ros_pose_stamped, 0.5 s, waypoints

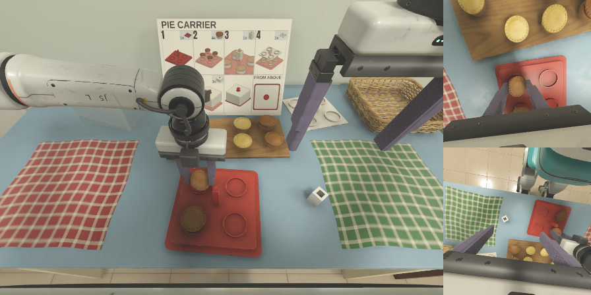R 327 -178 1080, 0 0 -100, 0 100 0, 128. L 376 55 871, 0 0 -100, -8 -100 0, 50. Base. Head 0 52. Camera 144 0 1296, 62 0 -79, 0 -100 0
right_pose: {position: {x: 0.3268, y: -0.1781, z: 1.0801}, orientation: {x: 0.000, y: 1.000, z: 0.001, w: 0.001}}
right_gripper: {position: 0.1280}
left_pose: {position: {x: 0.3761, y: 0.0553, z: 0.8706}, orientation: {x: 0.999, y: -0.039, z: -0.001, w: 0.001}}
left_gripper: {position: 0.0498}
base: {forward: 0.0000, left: 0.0000, turn_left: 0.000}
head: {pan: -0.001, tilt: 0.908}

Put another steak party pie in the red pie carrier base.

right_pose: {position: {x: 0.3278, y: -0.1779, z: 1.0797}, orientation: {x: 0.000, y: 1.000, z: 0.001, w: 0.000}}
left_pose: {position: {x: 0.3777, y: 0.0536, z: 0.8759}, orientation: {x: 0.999, y: -0.039, z: -0.001, w: 0.001}}
left_gripper: {position: 0.0432}
base: {forward: 0.0001, left: 0.0000, turn_left: 0.000}
head: {pan: -0.003, tilt: 0.908}
